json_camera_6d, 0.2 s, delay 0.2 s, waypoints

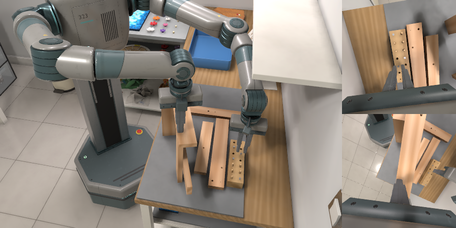R 31 47 990, 2 70 71, 99 -8 6, 0. L 283 139 1173, 0 71 70, -98 -14 15, 16. Base. Camera 1818, -1 -71 -71
{"right": {"position": [0.031, 0.047, 0.990], "rotation": [-0.099, -0.708, 0.699, 0.995, -0.082, 0.058], "gripper": 0.000}, "left": {"position": [0.283, 0.139, 1.173], "rotation": [-0.203, 0.690, -0.695, -0.979, -0.140, 0.147], "gripper": 0.016}, "base": [0.000, 0.000, 0.000]}

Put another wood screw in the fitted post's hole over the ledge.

{"right": {"position": [0.031, 0.060, 1.003], "rotation": [-0.101, -0.707, 0.700, 0.995, -0.075, 0.068], "gripper": 0.000}, "left": {"position": [0.286, 0.155, 1.188], "rotation": [-0.201, 0.688, -0.697, -0.980, -0.142, 0.143], "gripper": 0.017}, "base": [0.000, 0.000, -0.001]}
